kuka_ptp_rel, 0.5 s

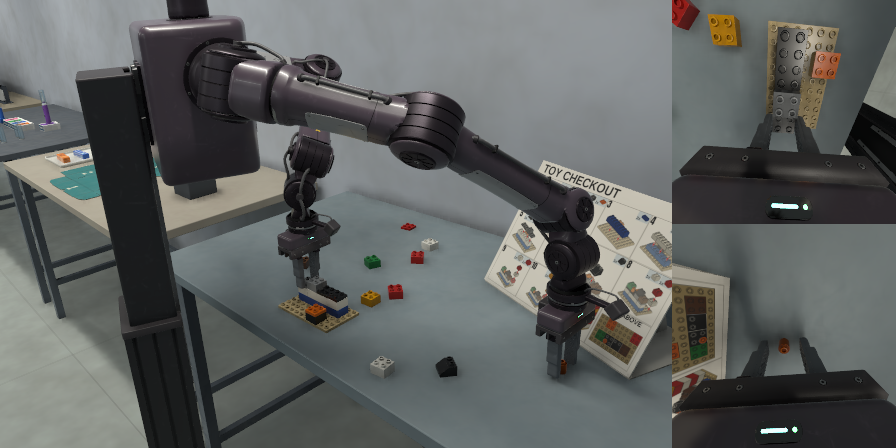R joints 75 40 -121 45 -52 18 -5, 546 -448 19, 0 0 -100, -94 -34 0, 44. L joints 78 4 -122 113 -64 -24 -50, 229 1 58, 0 1 -100, -93 -37 0, 31. Torso joints 872. Base. Camera -100 -1141 658, 31 88 -37, 93 -36 -7

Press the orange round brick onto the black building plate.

R: PTP_REL {A1 0.11, A2 0.05, A3 0.02, A4 0.07, A5 -0.12, A6 0.04, A7 -0.03}
R: GRIP(4.0)
L: PTP_REL {A1 0.07, A2 0.05, A3 0.04, A4 -0.01, A5 -0.01, A6 0.08, A7 -0.06}
L: GRIP(43.7)
